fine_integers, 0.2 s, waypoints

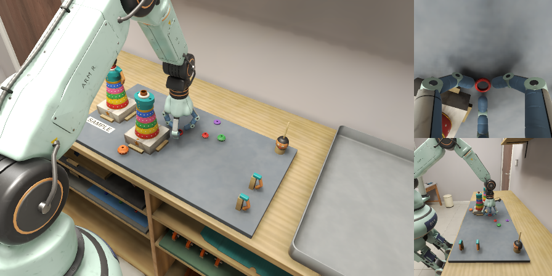R 514 84 27, 0 0 -100, -11 -99 0, 35, tips 0 -26 132, 22 13 132, -23 13 132. Base. Camera -107 -354 678, 66 35 -67, 52 -85 7
51448,8425,2695,31363,-1674,22,3523,0,-2569,13245,2201,1270,13236,-2251,1251,13242,0,0,0

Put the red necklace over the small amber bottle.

51411,8411,1560,31371,-1670,62,3537,0,-2557,13245,2178,1271,13243,-2234,1203,13190,-18,21,0
